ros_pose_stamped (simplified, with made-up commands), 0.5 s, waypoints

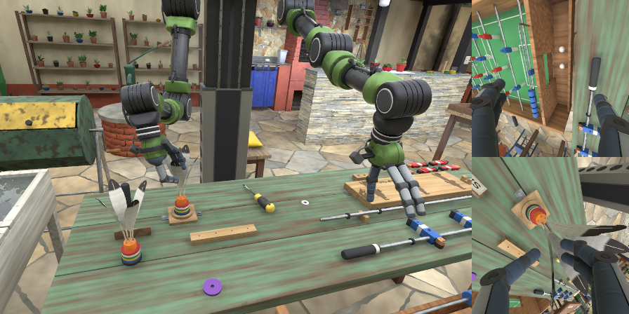R 497 -274 183, -28 46 -84, -84 31 45, 29, tips 0 -23 145, 12 23 147, -12 23 147. L 803 189 237, 41 10 -91, -91 13 -40, 126, tips 0 75 145, 12 -74 147, -12 -74 147. Base. Camera 1215 -296 571, -87 24 -42, 24 97 6
right_pose: {position: {x: 0.4973, y: -0.2739, z: 0.1826}, orientation: {x: -0.515, y: 0.809, z: 0.284, w: 0.005}}
right_gripper: {position: 0.0292}
right_thumb: {thumb_x: 0.0000, thumb_y: -0.0234, thumb_z: 0.1450}
right_index: {index_x: 0.0115, index_y: 0.0229, index_z: 0.1467}
right_middle: {middle_x: -0.0115, middle_y: 0.0230, middle_z: 0.1467}
left_pose: {position: {x: 0.8029, y: 0.1892, z: 0.2368}, orientation: {x: -0.653, y: 0.726, z: -0.104, w: 0.190}}
left_gripper: {position: 0.1261}
left_thumb: {thumb_x: 0.0000, thumb_y: 0.0752, thumb_z: 0.1454}
left_index: {index_x: 0.0115, index_y: -0.0741, index_z: 0.1465}
left_middle: {middle_x: -0.0115, middle_y: -0.0741, middle_z: 0.1465}
base: {forward: 0.0000, left: 0.0000, turn_left: 0.000}

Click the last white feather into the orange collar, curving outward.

right_pose: {position: {x: 0.5349, y: -0.2584, z: 0.2640}, orientation: {x: -0.515, y: 0.809, z: 0.284, w: 0.005}}
right_gripper: {position: 0.0289}
right_thumb: {thumb_x: 0.0000, thumb_y: -0.0232, thumb_z: 0.1449}
right_index: {index_x: 0.0115, index_y: 0.0226, index_z: 0.1466}
right_middle: {middle_x: -0.0115, middle_y: 0.0231, middle_z: 0.1467}
left_pose: {position: {x: 0.8033, y: 0.1889, z: 0.2366}, orientation: {x: -0.653, y: 0.726, z: -0.104, w: 0.190}}
base: {forward: 0.0001, left: 0.0001, turn_left: 0.000}
